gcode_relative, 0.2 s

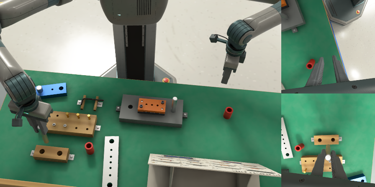R 680 -340 1029, 1 0 -100, -31 -95 0, 18. L 435 366 988, 0 1 -100, -95 31 0, 28. Base. Camera 1268 0 2117, -56 1 -83, 2 100 0

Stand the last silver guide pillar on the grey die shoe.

T1 G91 G1 X-23.1 Y40.7 Z7.5 A0.0 B0.0 C0.0 S0.1
